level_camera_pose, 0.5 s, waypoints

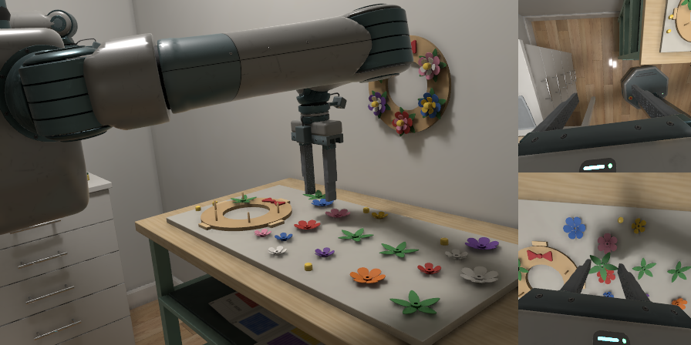R 111 315 1062, 0 100 -1, 52 -1 -85, 65. L -522 127 1357, 0 100 0, 67 0 -74, 128. Base. Camera 401, -2 23 97, 100 9 0
R528579515500600499552499415065 L369532589500600500567500426128 B500500500

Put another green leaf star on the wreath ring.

R505582530500600500552500415063
